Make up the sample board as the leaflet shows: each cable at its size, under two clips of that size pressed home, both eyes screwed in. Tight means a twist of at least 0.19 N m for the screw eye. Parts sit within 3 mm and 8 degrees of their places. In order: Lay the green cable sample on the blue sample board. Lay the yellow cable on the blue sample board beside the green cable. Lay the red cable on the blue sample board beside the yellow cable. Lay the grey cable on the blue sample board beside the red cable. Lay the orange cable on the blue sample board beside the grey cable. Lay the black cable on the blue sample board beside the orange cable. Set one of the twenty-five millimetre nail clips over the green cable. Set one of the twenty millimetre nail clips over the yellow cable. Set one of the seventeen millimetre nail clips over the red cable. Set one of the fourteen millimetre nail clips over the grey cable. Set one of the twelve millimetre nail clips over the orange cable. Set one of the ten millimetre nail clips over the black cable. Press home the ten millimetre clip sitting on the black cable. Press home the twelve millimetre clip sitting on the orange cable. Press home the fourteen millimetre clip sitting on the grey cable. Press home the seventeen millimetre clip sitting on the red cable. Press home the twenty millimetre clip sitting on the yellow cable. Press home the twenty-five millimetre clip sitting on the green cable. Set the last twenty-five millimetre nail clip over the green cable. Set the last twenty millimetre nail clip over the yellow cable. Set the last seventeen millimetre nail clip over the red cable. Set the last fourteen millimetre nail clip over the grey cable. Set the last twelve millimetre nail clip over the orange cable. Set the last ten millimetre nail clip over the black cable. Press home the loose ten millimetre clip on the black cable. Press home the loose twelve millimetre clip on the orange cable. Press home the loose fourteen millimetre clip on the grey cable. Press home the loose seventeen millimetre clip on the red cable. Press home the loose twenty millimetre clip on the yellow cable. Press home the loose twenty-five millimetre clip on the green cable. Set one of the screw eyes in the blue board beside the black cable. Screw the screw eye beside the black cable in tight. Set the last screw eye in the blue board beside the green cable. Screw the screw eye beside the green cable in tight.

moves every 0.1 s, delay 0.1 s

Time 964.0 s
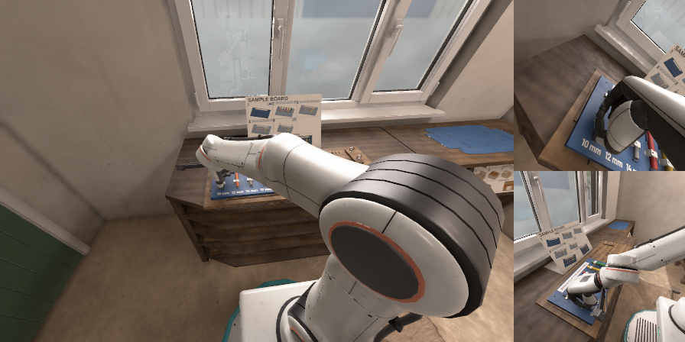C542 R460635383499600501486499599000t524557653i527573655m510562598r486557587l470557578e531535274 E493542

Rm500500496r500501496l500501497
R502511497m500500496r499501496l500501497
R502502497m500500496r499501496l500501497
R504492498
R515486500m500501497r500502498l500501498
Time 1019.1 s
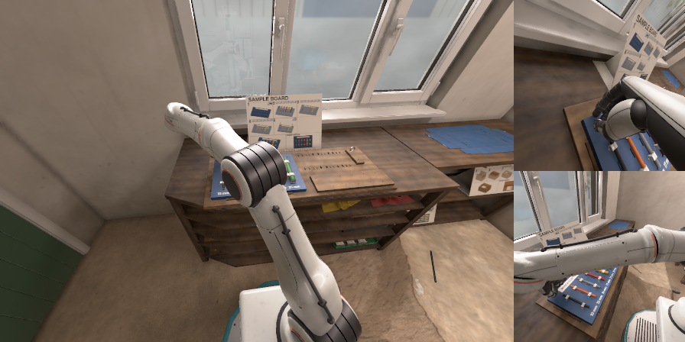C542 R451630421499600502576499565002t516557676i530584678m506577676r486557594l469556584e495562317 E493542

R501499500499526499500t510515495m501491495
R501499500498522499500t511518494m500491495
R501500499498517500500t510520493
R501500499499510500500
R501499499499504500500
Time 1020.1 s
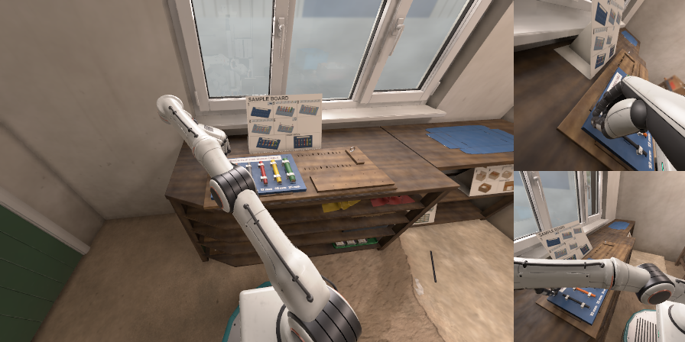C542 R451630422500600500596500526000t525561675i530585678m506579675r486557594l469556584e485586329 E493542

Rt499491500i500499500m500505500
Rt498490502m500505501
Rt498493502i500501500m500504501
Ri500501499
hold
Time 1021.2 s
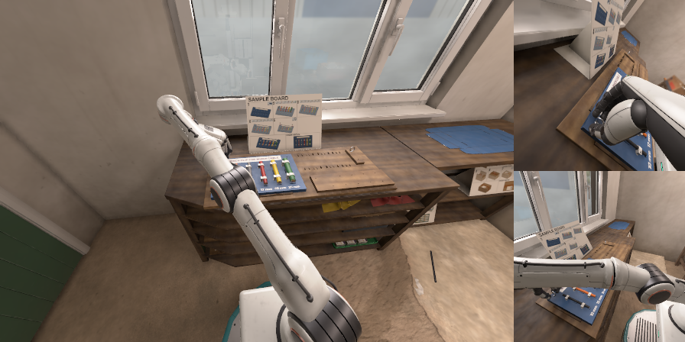C542 R451630421500600500597500526017t523548677i530585678m506587677r486557594l469556584e485586329 E493542

R502491499500498500500
R502487499500494500500
R501485498500489500500
R500488498500484500500
R500493498500480501500
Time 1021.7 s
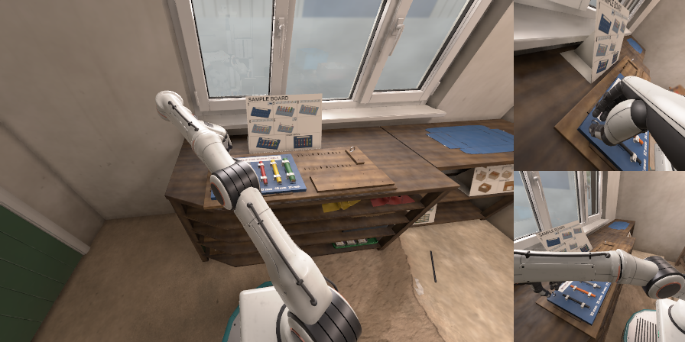C542 R451624421501600499591499542018t522547677i530585678m506586678r486557594l469556584e488575324 E493542

R500497498501476501500
R499497497501471501500
R498498496501467501500
R499498496501465501500
R500498496501463502500
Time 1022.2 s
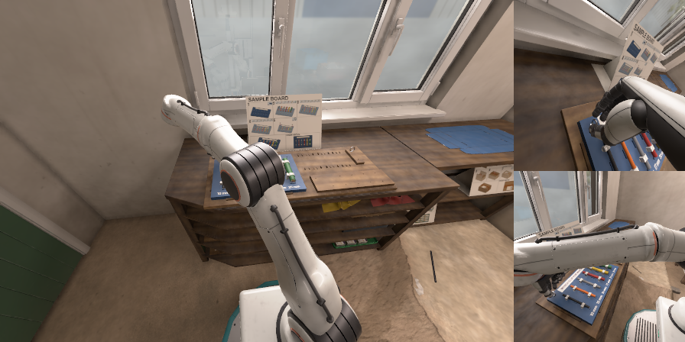C542 R450624420502600499554500584018t522547677i530585678m506586678r486557594l469556584e501554310 E493542

R500498497500461502500
R501498497500462502500
R501498497501465502500
R502498496501468502500
R502498497500472502500
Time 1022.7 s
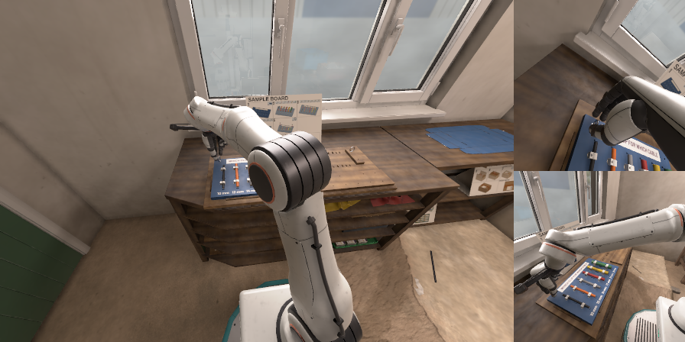C542 R450624419502600499488501599018t522547677i530585678m506586678r486557594l469556584e514544301 E493542

R502498498500476502500
R502498499501479502500
R502498498500480502500
R503499498500481502500
R502499499500480502500
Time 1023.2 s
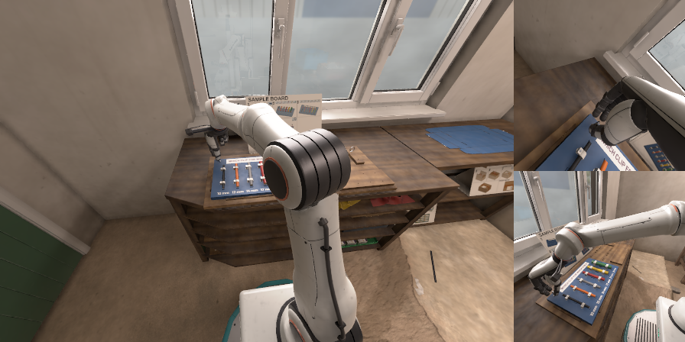C542 R450624419501600500448500586018t522547677i530585678m506586678r486557594l469556584e518543302 E493542

R502498498499481501500
R502498498499480501500
R502499499499479501500
R503499499499478501500
R502499498499476502500
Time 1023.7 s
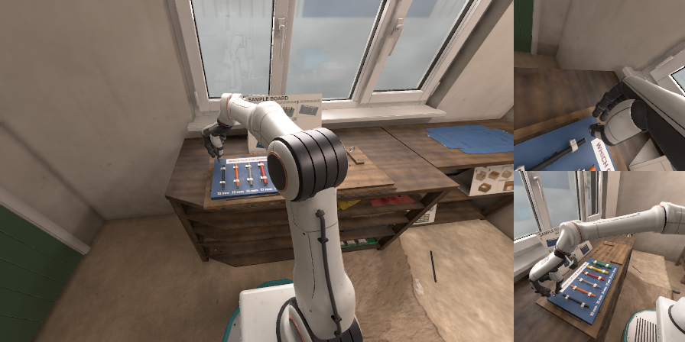C542 R451624418501600500419501559018t522547677i530585678m506586678r486557594l469556584e519546308 E493542

R503499499499474502500
R503501499499472501500
R503505499499478501500
R502510499499486501500
R501512499499493500500
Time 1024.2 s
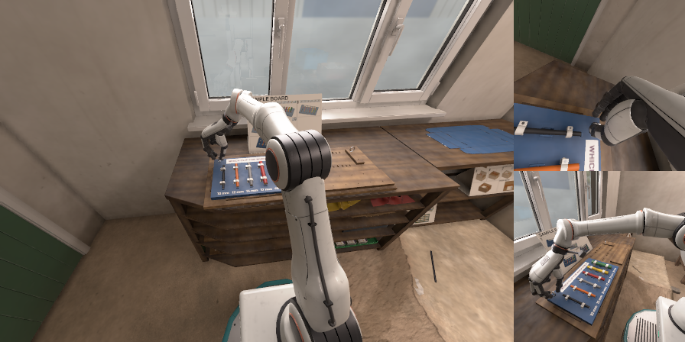C542 R451626418500600501402500520018t522547677i530585678m506586678r486557594l469556584e519553318 E493542

R501511499
R501506499
R501502500
hold
hold
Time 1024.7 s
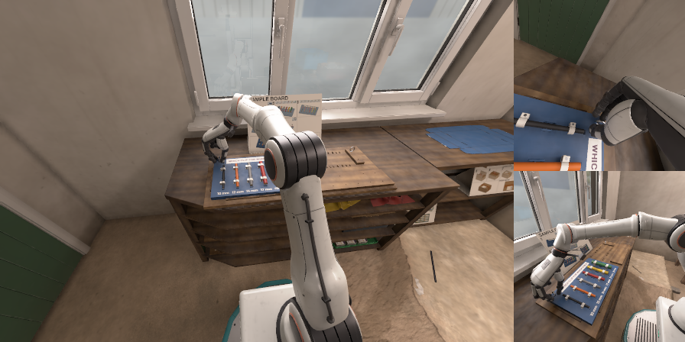C542 R451630418500600500402500519018t522547677i530585678m506586678r486557594l469556584e518554320 E493542

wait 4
R500499499
hold
hold
Rt500503500m500498501
Rt501511499m500493498
Rt501512499m500492498
Rt501511498m500492497
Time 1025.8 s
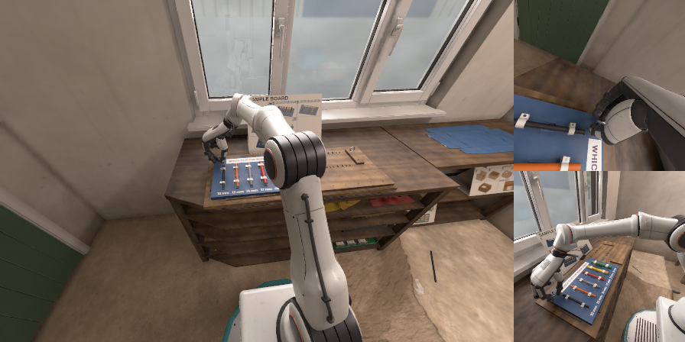C542 R451630418501600500402500519011t522552677i530585678m506582677r486557594l469556584e518554320 E493542

Rt502516496m500493498
Rt501519494m500492497
Rm501492496
Rt500520493m501491495
R499498499t500520493m501491495
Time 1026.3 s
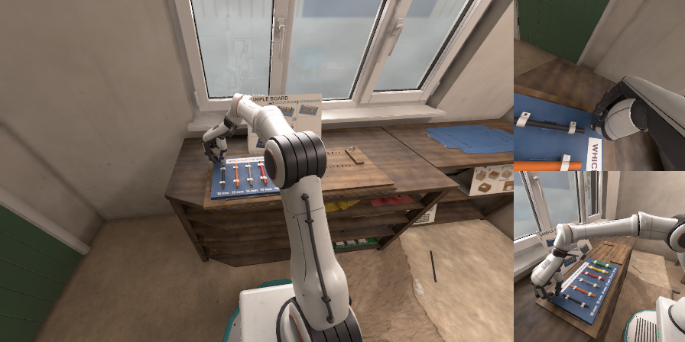C542 R452630418501600500402501518002t523557676i530585678m506577675r486557594l469556584e518554320 E493542

Rt499520493
Rt499519493m500492496
hold
hold
R498498500500509501500
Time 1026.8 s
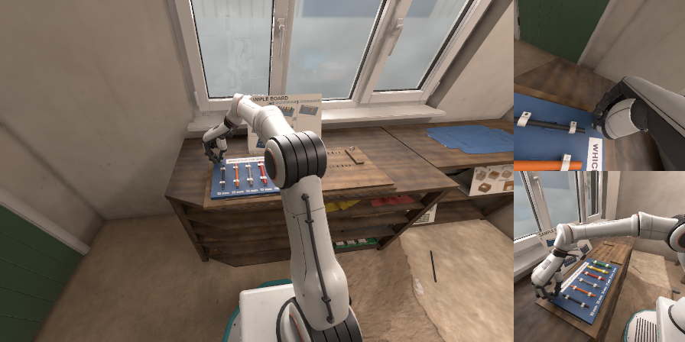C542 R452630418501600500402501518000t522560676i530585678m505575674r486557594l469556584e518554319 E493542

R498498500500518501500
R497498500501524500500
R497498501501527500500
R497498501501527500500
R498498501501526500500
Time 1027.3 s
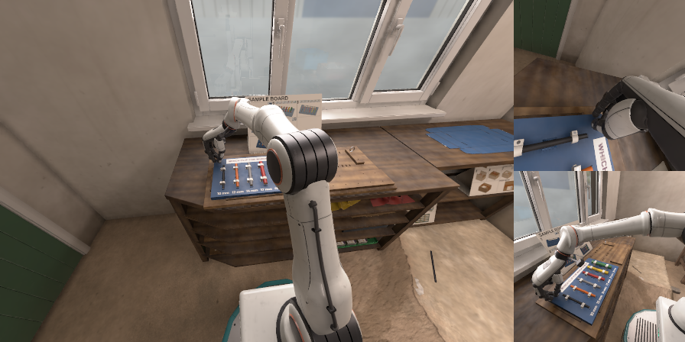C542 R451630418500600499416500554000t522560676i530585678m505575674r486557594l469556584e519547310 E493542

R498498500502524500500
R498498500502522499500
R499498501501521499500t498503498m501493498
R499498501501521500500t498503497
R499498501501521500500m501492497
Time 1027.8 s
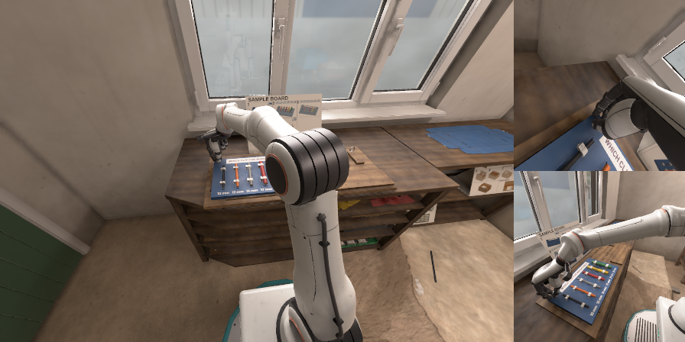C542 R450630418500600499446500584000t521559676i530585678m506576675r486557594l469556584e518544303 E493542

R500499501501521499500t500508496m501491495
R501499500501522499500t502513495
R501499500500524499500t503517494
R501499501500528499500
R501499501501532499500
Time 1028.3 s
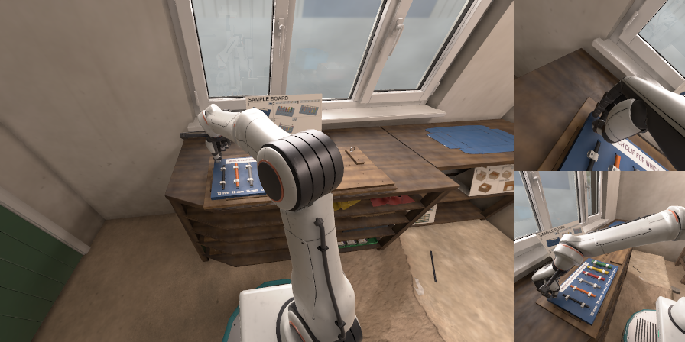C542 R450630419499600499487500599001t520558675i530585678m507576675r486557594l469556584e514545302 E493542

R502498501501538498500
R502498502500542498500
R503498502500542499500
R503498501500538499500
R503498500499529499500
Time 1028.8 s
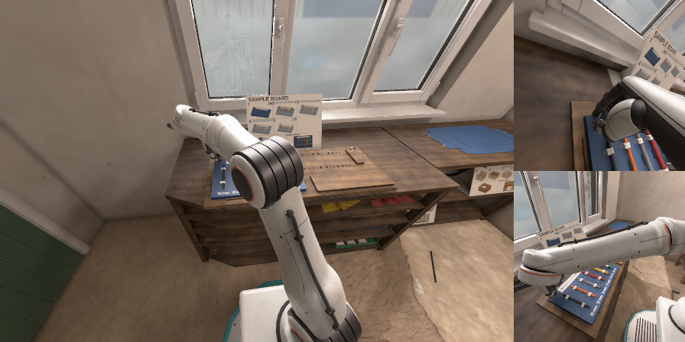C542 R450630420499600501557500582000t520559674i530585678m507576676r486557594l469556584e500555311 E493542

R502499500499519499500
R502499499499510499500
Rt501503501m499493497
Rt502505501m499491495
Rt502506500
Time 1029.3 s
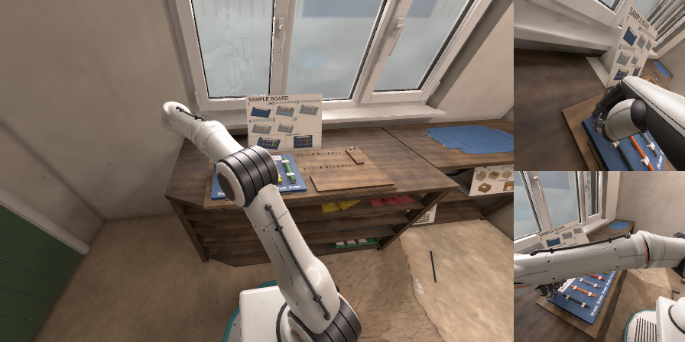C542 R450630421500600501575500566001t520558676i530585678m506576676r486557594l469556584e496561315 E493542

Rt500494501m500505500
Rt501496499m501505500
Rm501505500
Rt500496499m501505500
Rt498492500m500506501
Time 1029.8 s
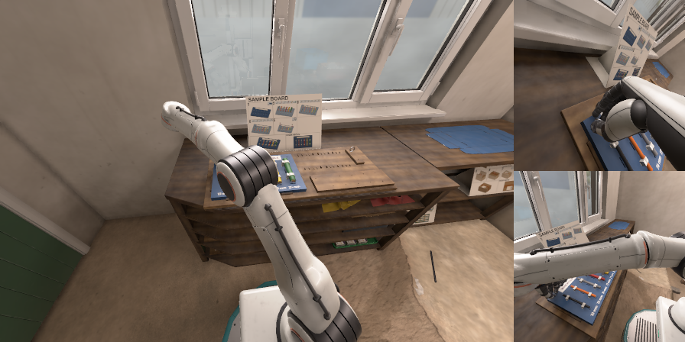C542 R450630421500600500575500566007t521554676i530585678m506581675r486557594l469556584e496561316 E493542

Rm500505502
Rt498496501
Rt499499500
hold
hold
R501495499500499500500t503497501i504504500m503502501
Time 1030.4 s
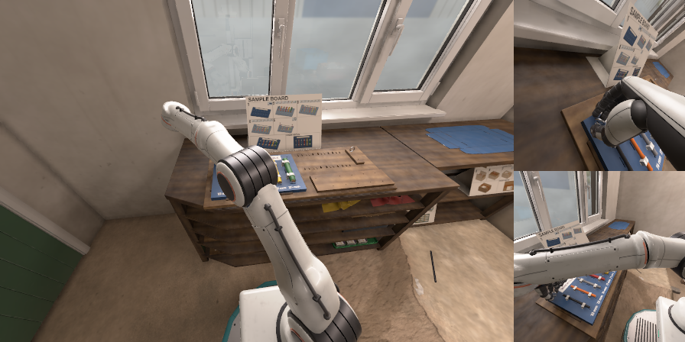C542 R450630421500600500575500566017t519547676i530585678m506587677r486557594l469556584e495561316 E493542

R501490499500498500500
R501486499500494500500t502498500
R501485499500488500500
R501488498500477500500
R500494497500467500500
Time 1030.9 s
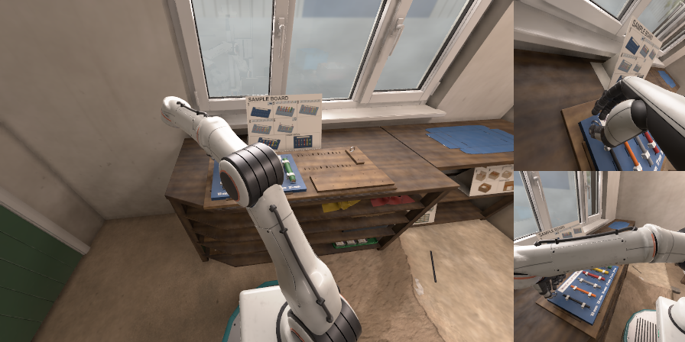C542 R450624420501600500560500580023t521545676i534589678m509588678r486557594l469556584e500555311 E493542

R500497497500461501500
R500498497500458502500
R501498497500461502500
R502498496501466502500
R502499497501471502500
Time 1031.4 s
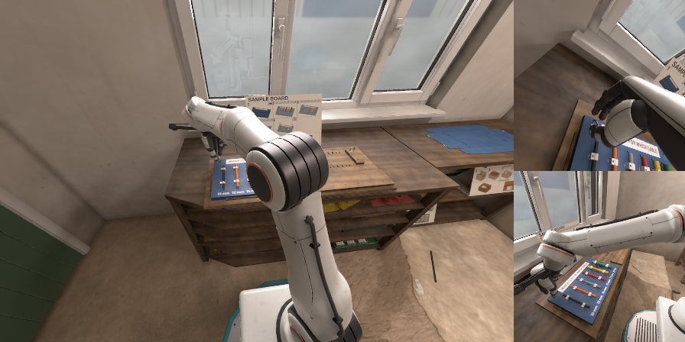C542 R450624419502600499491501600023t521545676i534589678m509588678r486557594l469556584e513545302 E493542

R502498498500475502500
R502498499500477502500
R502498498500479502500
R502499498500480502500
R502499498500480502500
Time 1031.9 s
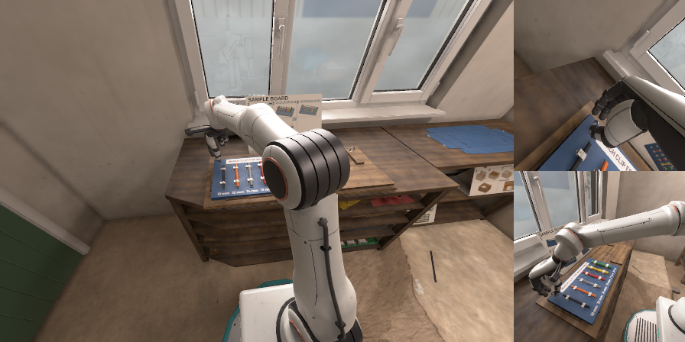C542 R450624419501600500449500586023t521545676i534589678m509588678r486557594l469556584e518544302 E493542

R503499499500480501500
R502498499499480501500
R502499498499478501500
R503499498499477501500
R503499498499475502500
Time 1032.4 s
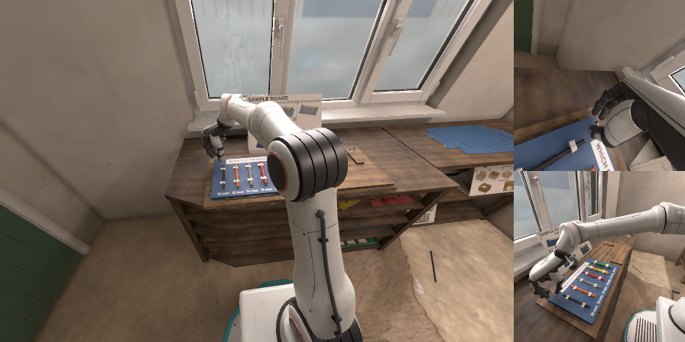C542 R451624418501600501419501559023t521545676i534589678m509588678r486557594l469556584e519546308 E493542

R503499499499473501500
R503499499498471501500
R503499499498469501500
R503500500498467501500
R503500500498466500500
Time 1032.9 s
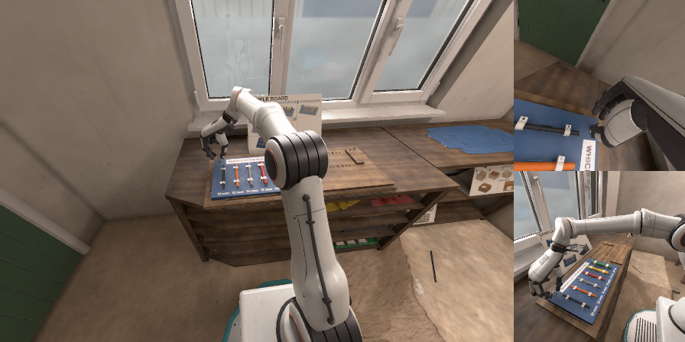C542 R451624418500600502400500505023t521545676i534589678m509588678r486557594l469556584e518556322 E493542

R503501499498468500500
R503502499498471500500
R503506499498479500500
R502511499498488500500
R501512498498494499500
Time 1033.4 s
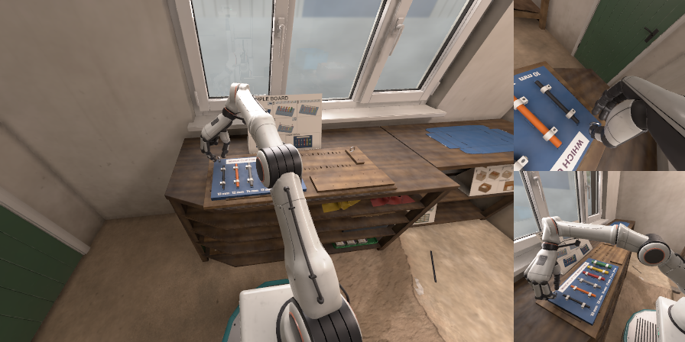C542 R452626418499600501408500460023t521545676i534589678m509588678r486557594l469556584e513574337 E493542

R501511498
R500507499
R501502499
hold
hold
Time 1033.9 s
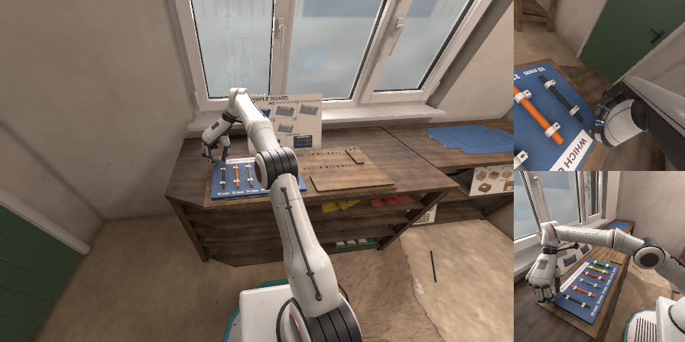C542 R452630418500600500409500459023t521545676i534589678m509588678r486557594l469556584e513576338 E493542

Rt500504501i497497500m498498500
Rt501508500i497495500m498492498
Rt501509500i497496500
Rt502513498m498492497
Rt501513498i499500500m499492498
Rt501515496m499493497
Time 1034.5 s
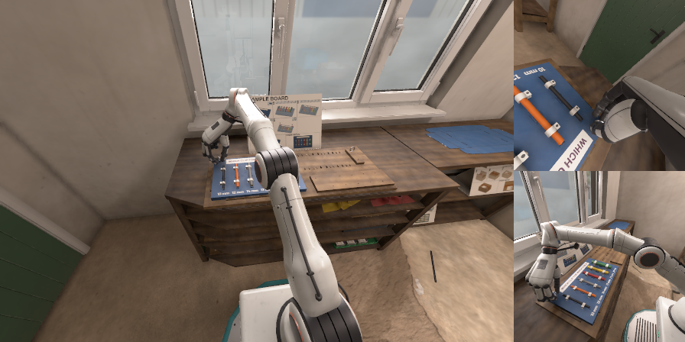C542 R453630418501600500409501459008t522553677i530584678m506580676r486557594l469556584e513576339 E493542

Rt502518495m500492497
Rt502518494m500491495
Rt502519494
Rt501519494m501491496
Rt501518494m501491496
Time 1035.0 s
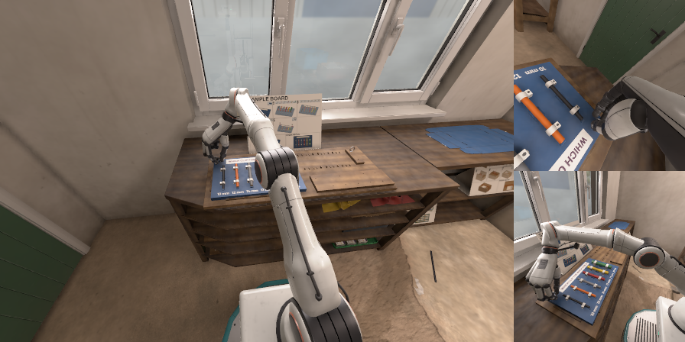C542 R453630418501600500409501458001t521559676i530584678m505578675r486557594l469556584e513576339 E493542

Rm501491496
R499498498500502501500
R498498497500509501500
R498498496500518500500
R498499497500526500500
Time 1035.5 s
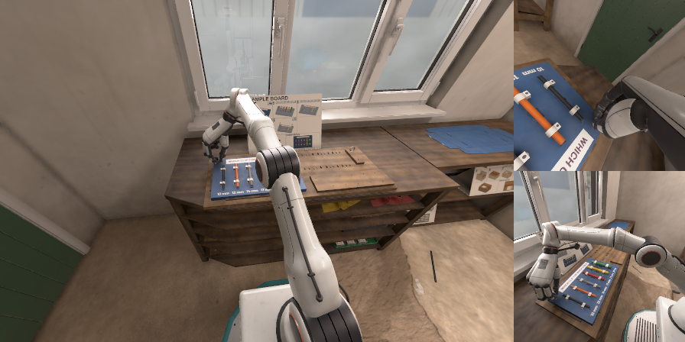C542 R453630418501600500406500467000t520562676i530584678m506576675r486557594l469556584e514569334 E493542

R497499498501532501500
R497499498502534501500
R496498498502535501500
R496499499502534501500
R496499499502531501500
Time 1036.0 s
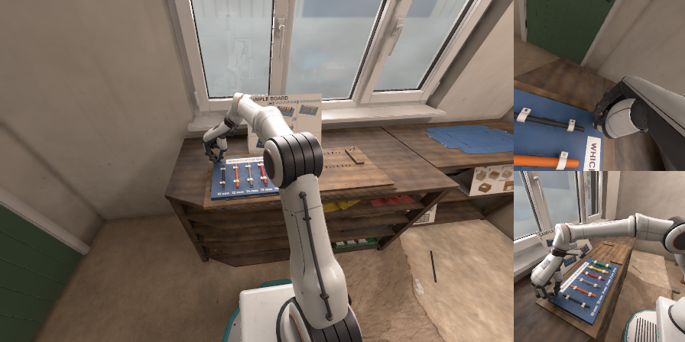C542 R451630418501600499404501527000t520562675i530584678m506576675r486557594l469556584e518551316 E493542

R497499499502528500500
R497499499502527500500
R498499500502525500500
R498499500502523500500
R498498500501522499500
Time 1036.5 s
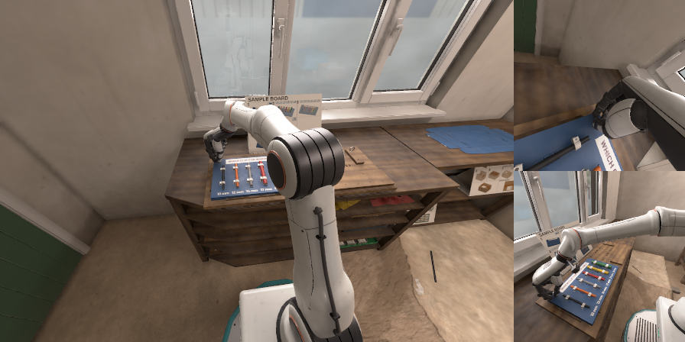C542 R451630418500600499429500571000t520562675i530584678m506576675r486557594l469556584e519545306 E493542

R498498500501521499500
R498499501502520500500
R498499501502520500500
R499498501501521499500
R499498501501523499500
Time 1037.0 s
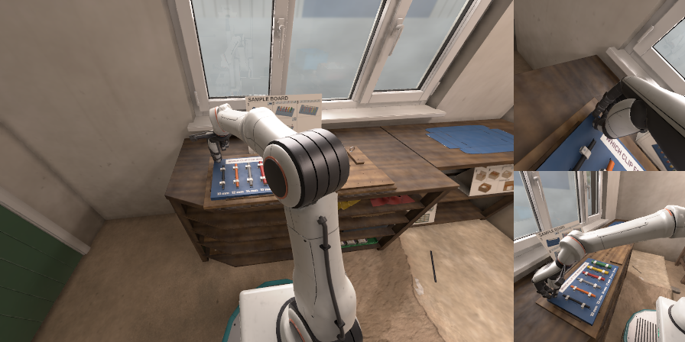C542 R450630419499600500462500592000t519562675i530584678m506576675r486557594l469556584e517544302 E493542

R499498502501526499500
R499498502501529499500t502499499
R500498502501533499500t502498498
R500498502501538499500t502496499m501492496
R500498502501541498500t503501497m501491495
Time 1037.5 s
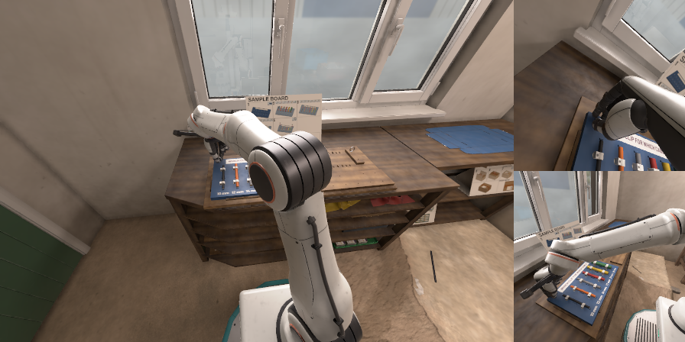C542 R450630420499600500516501599003t520557675i530584678m506576675r486557594l469556584e509547305 E493542

R501498501500540498500t505509497
R501498500500539499500t506514497m500491495
R501498500500536499500
R501498500500529499500
R501498500500520499500m500492497
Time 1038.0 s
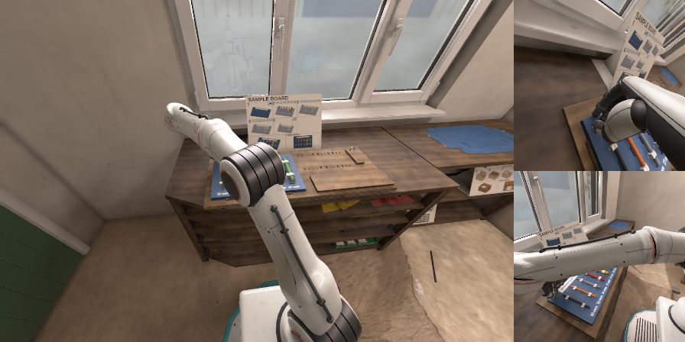C542 R451630421499600501577500564003t520556676i530584678m506577675r486557594l469556584e495562316 E493542

R501498500499510499500
Rm500492496
Rm501491495
hold
Rt501492500m500505500
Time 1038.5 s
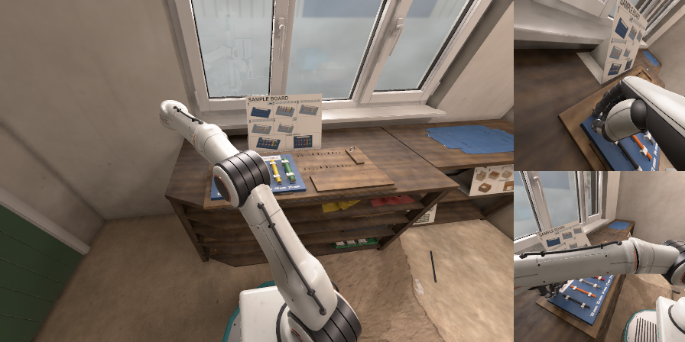C542 R451631421500600500584500554002t520557675i530584678m506577676r486557594l469556584e492566319 E493542

Rt502494499
Rt503495499m499505500
Rt501493500m499505500
Rt500495501m500505501
Rt499496502m500504502
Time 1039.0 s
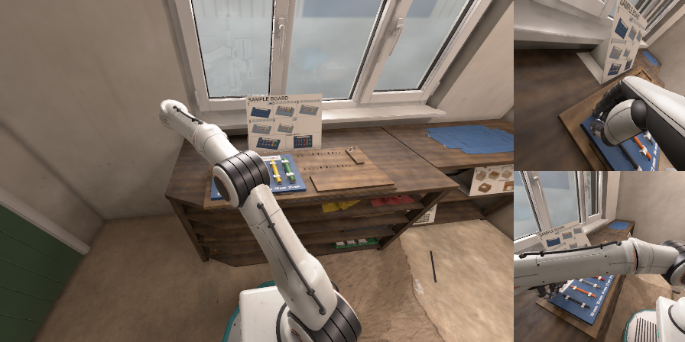C542 R451630421500600500584500554014t523549675i530584678m505583675r486557594l469556584e492566319 E493542

hold
hold
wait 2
R500495499
R500491499500498500500
R500486499500494500500
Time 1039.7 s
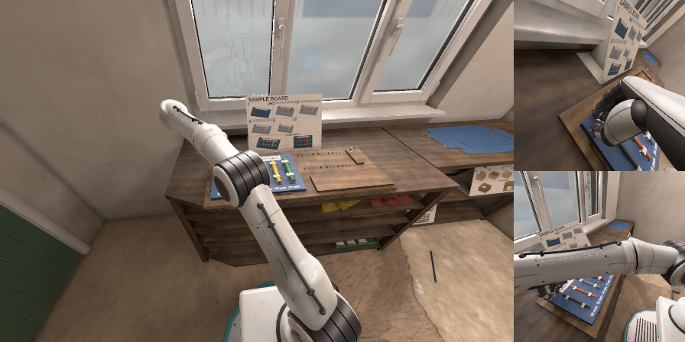C542 R450629421500600500584500554018t522547677i530584678m505587677r486557594l469556584e492566319 E493542

R501485499500488500500
R501489498500478500500
R500494498500468501500
R500497497500463501500
R500498496501460501500
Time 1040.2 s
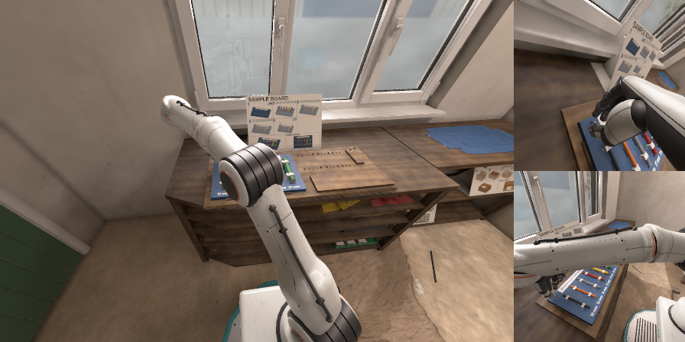C542 R450624421501600499556500583018t522547677i530584678m505587677r486557594l469556584e502553309 E493542

R500499496501460502500
R501499496500460502500
R502498497500465502500
R502498498501469502500
R502499498500474502500
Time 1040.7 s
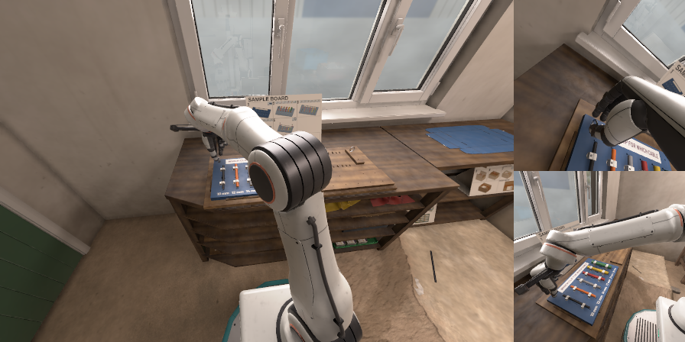C542 R450624419502600499487501599018t522547677i530584678m505587677r486557594l469556584e515544301 E493542

R502499498500477502500
R502498498500478502500
R503498498500479502500
R502499498500480502500
R502499498499480502500
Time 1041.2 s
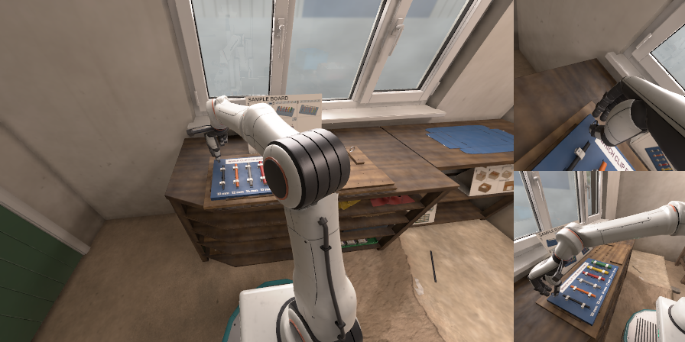C542 R450624419501600501446500584018t522547677i530584678m505587677r486557594l469556584e518544303 E493542

R502499498499479501500
R503499499499478501500
R503500498499477502500
R503499498499475502500
R503499499499472501500
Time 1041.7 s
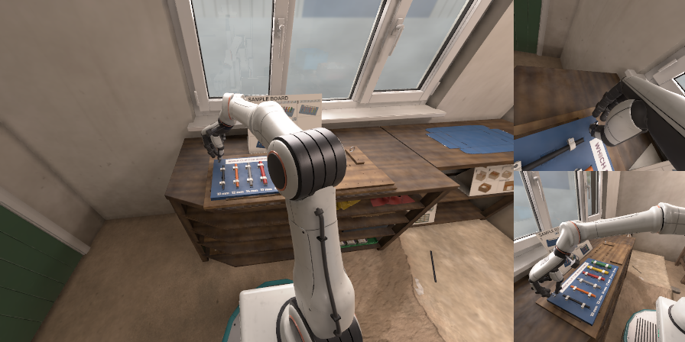C542 R451624418501600501416500554018t522547677i530584678m505587677r486557594l469556584e519547310 E493542

R502499499499470501500
R503500499498468501500
R504500499498466500500
R505501499498466500500
R503502498498468500500
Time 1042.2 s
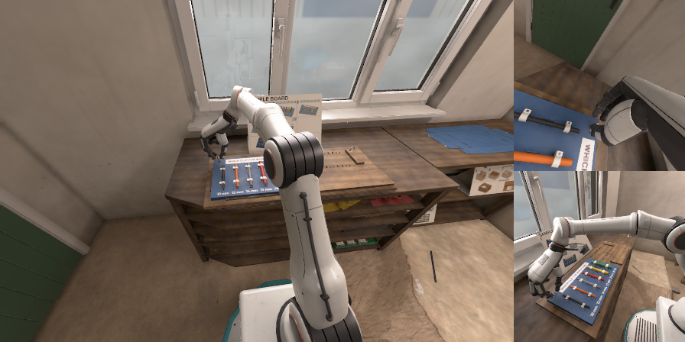C542 R452624418500600502400501496018t522547677i530584678m505587677r486557594l469556584e517560327 E493542

R502507499498478500500
R502512499498488500500
R502513498498495500500
R501511499
R501505499
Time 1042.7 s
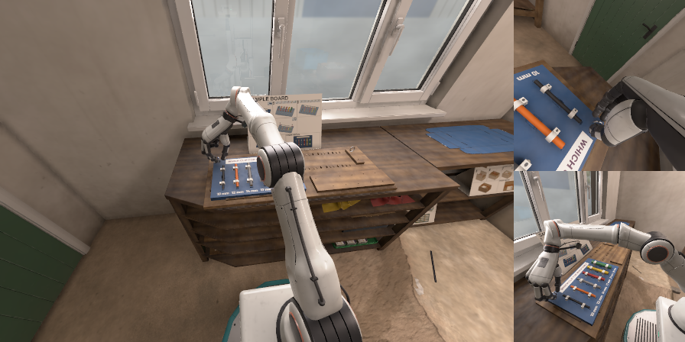C542 R452629417500600501406500467018t522547677i530584678m505587677r486557594l469556584e514570335 E493542

R501501499
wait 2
Rt501510499m501493498
hold
Rt501510499m500493498
Rt501511498m500493498
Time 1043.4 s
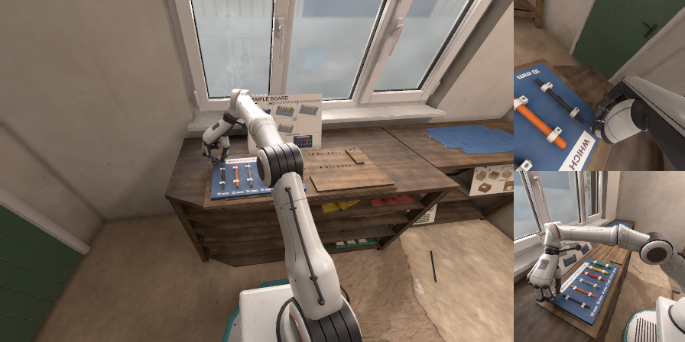C542 R452630417500600500406500467009t523553676i530584678m506581676r486557594l469556584e514570335 E493542

Rt500512498
Rt500514497
Rt500517495m500493497
Rt501519494m500492497
Rt500519494m501491496
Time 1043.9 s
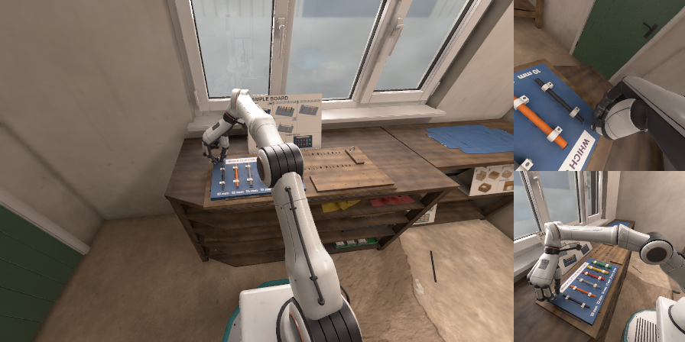C542 R453630418500600500406500467005t522557677i530584678m505581677r486557594l469556584e514570335 E493542

Rt500518493m501491495
hold
hold
R498498498500509500500
R497498498500518500500
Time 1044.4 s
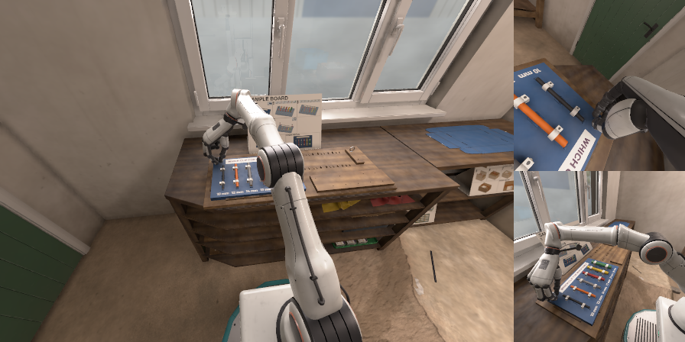C542 R453631418500600500405500468000t521562675i530584678m506578674r486557594l469556584e515568334 E493542

R496498498501527501500
R496498498501533501500
R496498498501534501500
R496498499502533501500
R496498500502532500500
